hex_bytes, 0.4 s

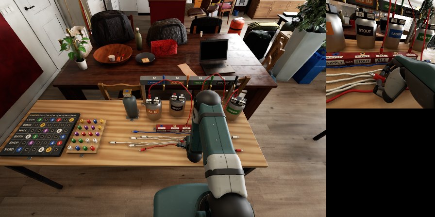R 133 924 485, -43 85 31, 57 -1 82, 2, tips 18 34 106, 18 57 108, 7 45 63. Base. Camera 949, 0 76 65, 100 0 0

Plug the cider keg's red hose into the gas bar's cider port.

8A18256BB77D682563FFF800800800800800800800800800800800800
